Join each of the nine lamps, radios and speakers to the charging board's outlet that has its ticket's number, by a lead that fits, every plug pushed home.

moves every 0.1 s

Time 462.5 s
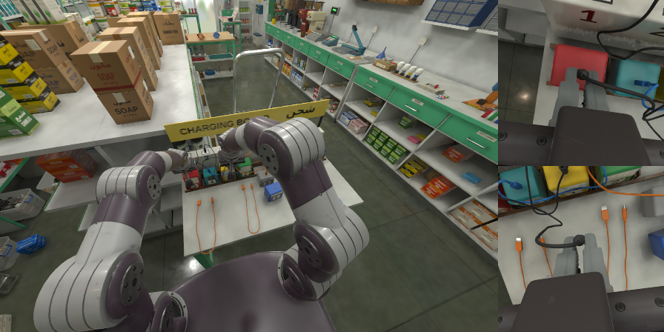C548 R482637373491593536597500523011e518547302 L426657383485586549596501529011e442570296

R501499499
hold
hold
hold
L501500499
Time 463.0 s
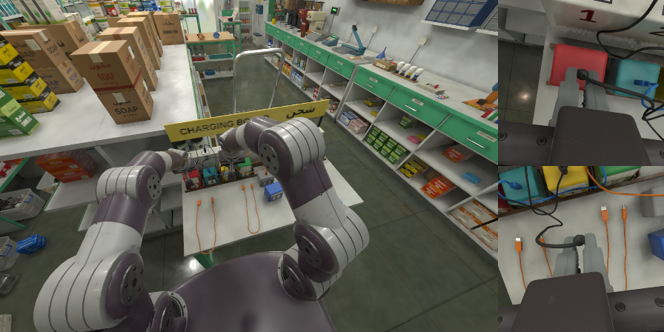C548 R482637373491593536597500523011e518547302 L426657383485586549596501529011e442570296

L500502499
L500504499
L500504499
L500503499
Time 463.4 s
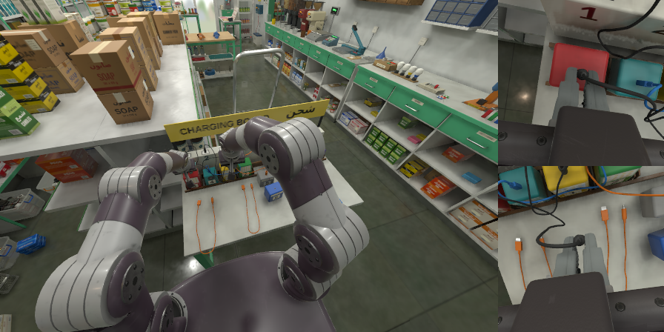C548 R482637373491593536597500523011e518547302 L426659383485586549596501529011e442571297

L500503499
L500504499
L500504499
L500504499
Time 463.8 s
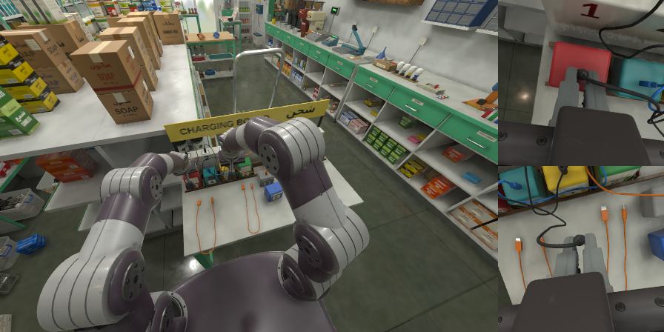C548 R482637373491593536597500523011e518547302 L426661383484586549596501529011e441572297

L500504499
L501504499
L501505499
L501507499
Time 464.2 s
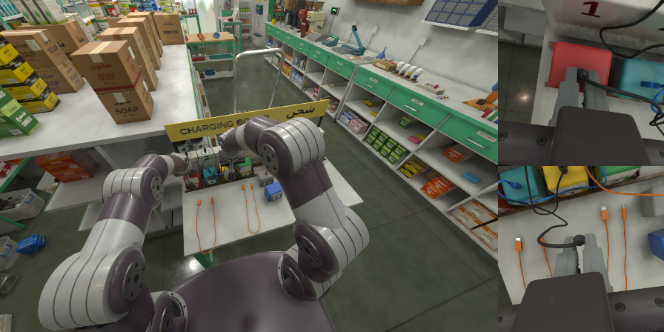C548 R482637373491593536597500523011e518547302 L426663383484586549596501529011e441573298

L500508499
L500509499
L501510499
L501509499
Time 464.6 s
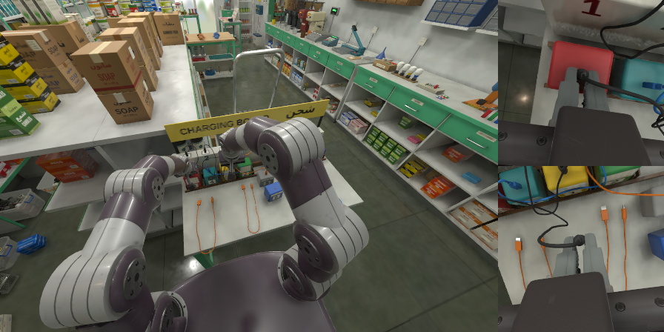C548 R482637373491593536597500523011e518547303 L426664383484585550596501529011e441574299

L501508498
L501507498
L501505498
L501504498
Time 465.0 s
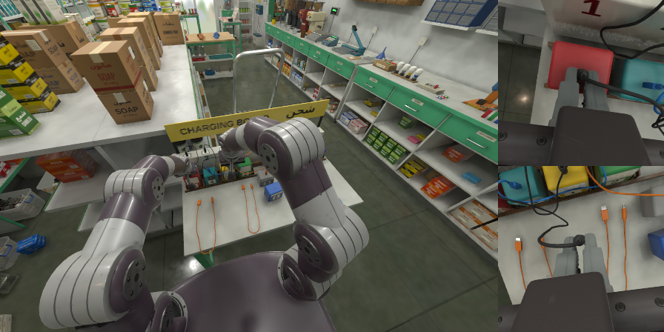C548 R482637373491593536597500523011e518547303 L426664383484585550596501529011e441574299

hold
hold
L501502498499500499515
R500499500 L501500498
R498499501 L501499498
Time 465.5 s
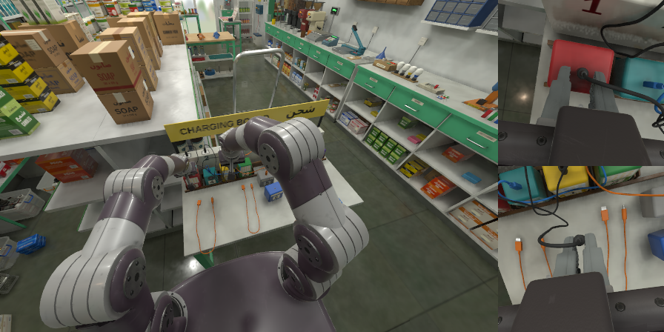C548 R482637373491593536597500523011e518547302 L426664383485586549596500529026e441573298

R493499505501499500500 L501495497
R480498520505498501500 L503487490
R467497536508497502500 L505476481499499500500
R458497549509497503500 L508461465495497499500
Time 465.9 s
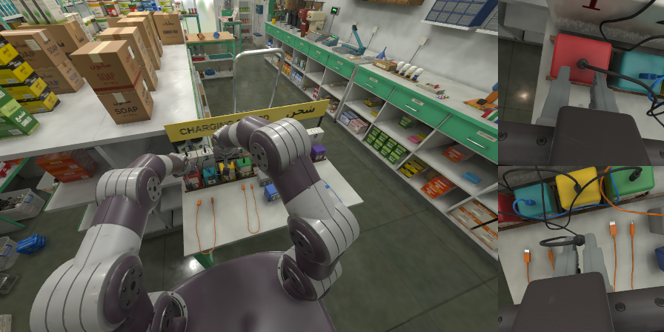C548 R474637382489591541597500526011e513551307 L427659379485586548595500530026e442569294

R456498557509497503500 L511449452491494497500
R463501560507497502500 L511450450489493495500
R474506559 L509460457489493495500e504476469
R483515548503500501500 L506477474492495497500e502489482
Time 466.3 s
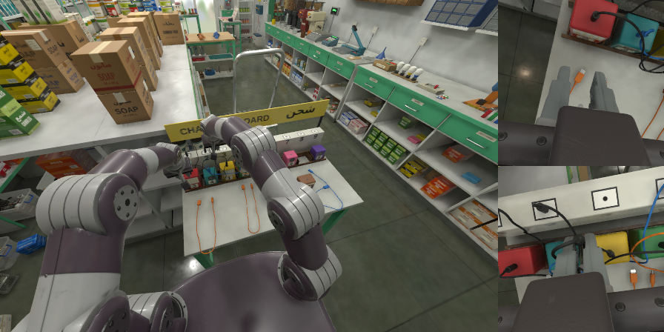C548 R459637404486587547596499529011e502568324 L431641362486591538593499537026e445554278

R491521533503500501500 L503492491
R497519516
R501515505
R507508501
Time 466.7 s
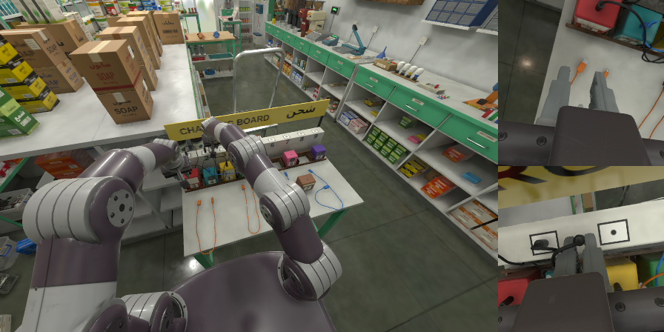C548 R456645415486586548596499529011e500578330 L432637357486593533592500540026e445553275

R512502502
R515499503
R517500504
R517499504
